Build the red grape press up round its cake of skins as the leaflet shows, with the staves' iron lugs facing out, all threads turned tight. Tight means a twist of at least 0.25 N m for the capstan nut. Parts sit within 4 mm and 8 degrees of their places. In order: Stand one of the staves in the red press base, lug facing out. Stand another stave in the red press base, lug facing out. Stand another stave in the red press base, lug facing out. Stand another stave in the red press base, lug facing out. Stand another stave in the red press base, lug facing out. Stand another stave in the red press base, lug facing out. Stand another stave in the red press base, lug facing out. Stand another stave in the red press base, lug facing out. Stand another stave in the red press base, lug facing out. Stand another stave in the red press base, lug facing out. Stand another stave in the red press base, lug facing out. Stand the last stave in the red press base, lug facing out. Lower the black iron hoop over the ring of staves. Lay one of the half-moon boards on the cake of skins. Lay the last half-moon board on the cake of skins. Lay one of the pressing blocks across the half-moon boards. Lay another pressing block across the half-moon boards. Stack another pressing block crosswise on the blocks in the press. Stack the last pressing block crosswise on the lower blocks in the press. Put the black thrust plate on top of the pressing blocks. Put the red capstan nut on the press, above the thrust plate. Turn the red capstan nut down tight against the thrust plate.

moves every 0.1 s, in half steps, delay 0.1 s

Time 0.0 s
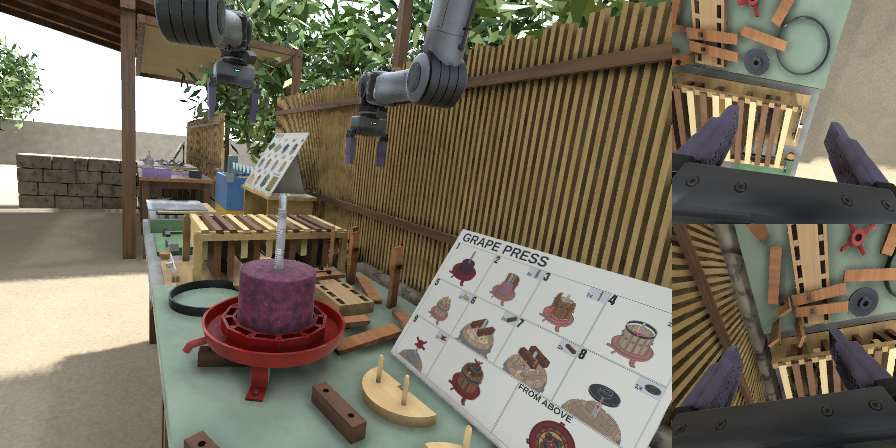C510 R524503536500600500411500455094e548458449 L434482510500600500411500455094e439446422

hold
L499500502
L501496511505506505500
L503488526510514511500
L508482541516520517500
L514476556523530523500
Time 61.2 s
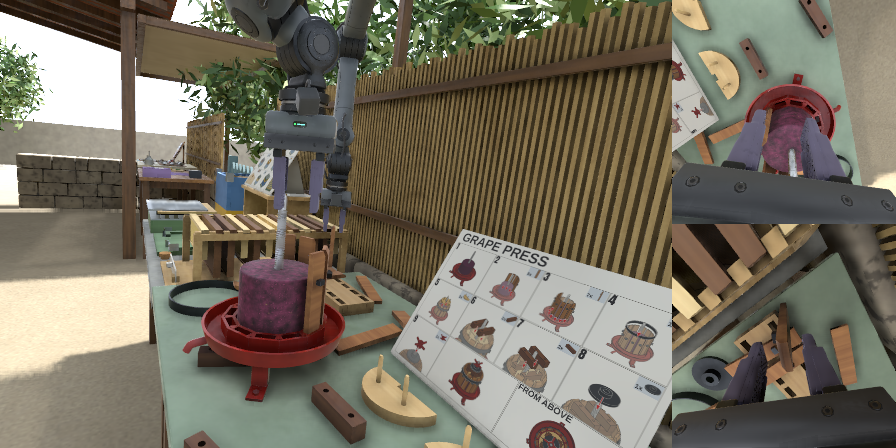C510 R506558556500600500600500503040e507413567 L489518390500600500400500505040e502434319

hold
hold
R500500500500500500460
hold
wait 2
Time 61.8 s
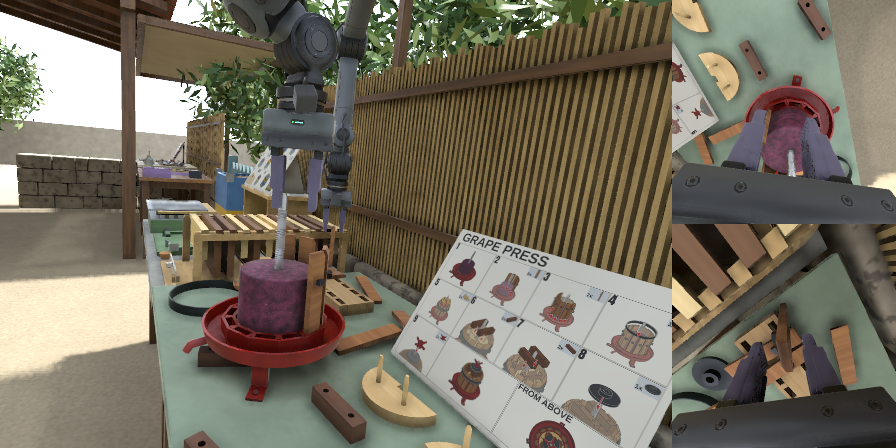C510 R506558556500600500600500503040e507413567 L489518390500600500400500505040e502434318

hold
hold
hold
hold
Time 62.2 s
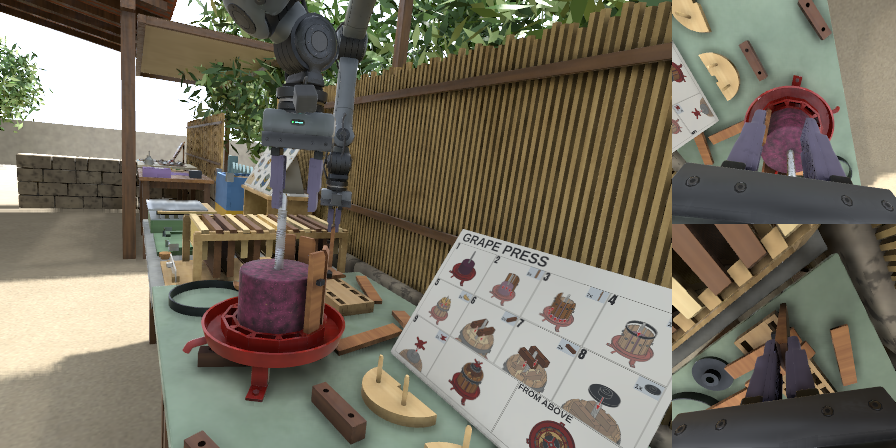C510 R506558556500600500600500503011e507413567 L489518390500600500400500505040e502434318

hold
R500484500
R500462500
R501444486500512500500
R503434460500534500500
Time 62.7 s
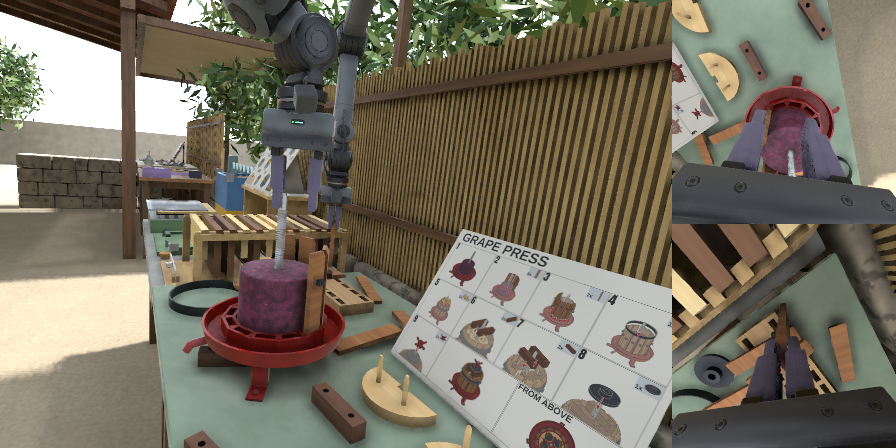C510 R506554556500600500600500503011e506410569 L489518390500600500400500505040e502434318

R505442429498552500500
R505464405498560502500
R506480391498566502500
R505484387498572500500
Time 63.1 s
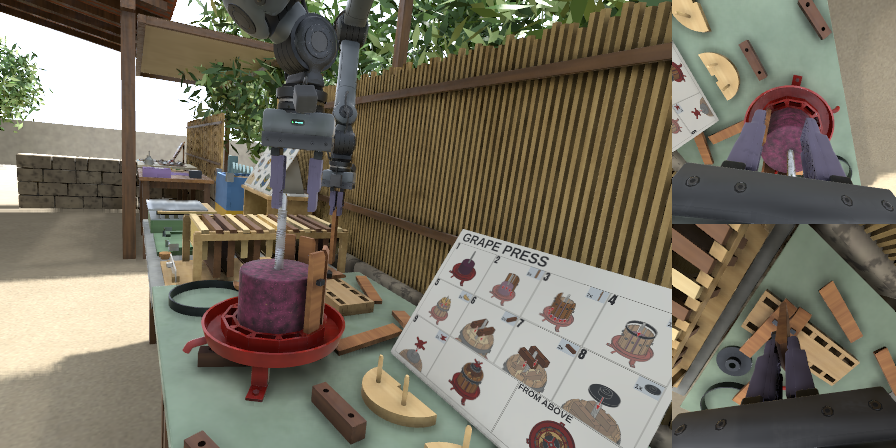C510 R507542542499600500595501468011e507402572 L489518390500600500400500505040e502434318

R505484389498574500500
R508486391498576502500
R508488391496578502500e508548477 L500500500
R507488389496580500500e510554473
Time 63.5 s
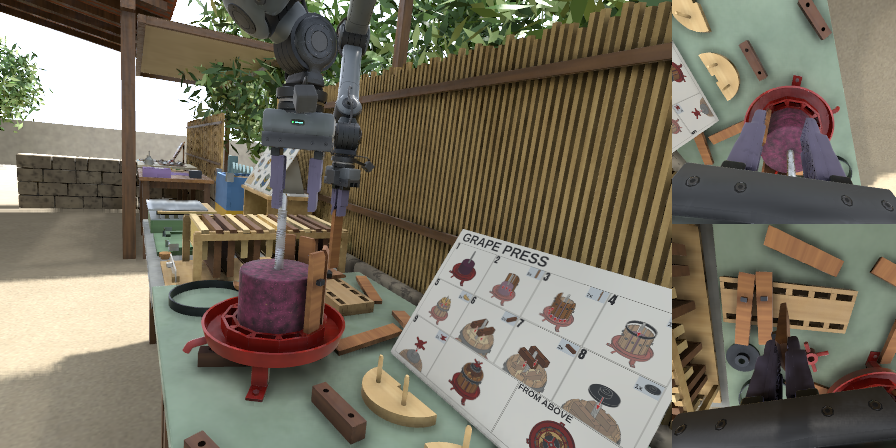C510 R508539517498600500563501422011e509410569 L489518390500600500400500505040e502434318

R503488389496582500500e518560469
R507488389496582500500
R508488391496580500500
R505488389496578500500
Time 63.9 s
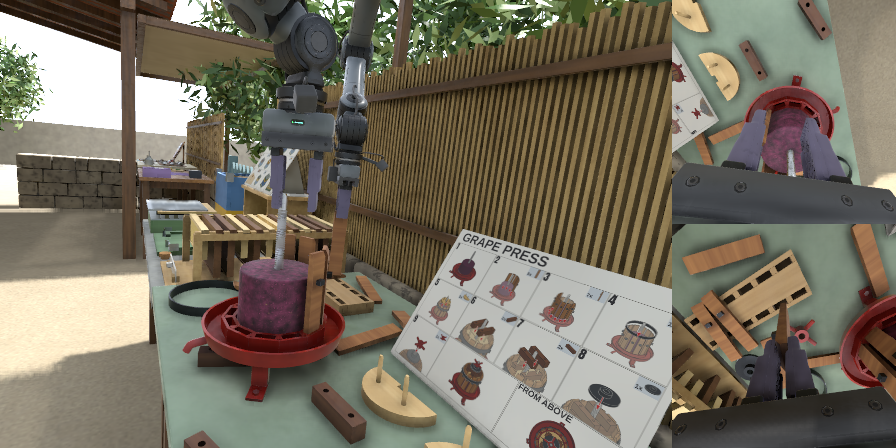C510 R510536492497600499505499400011e513423562 L489518390500600500400500505040e502434318

R503490389496576500500
R505490389496574500500
R505490389496572500500
R501490390496568500500
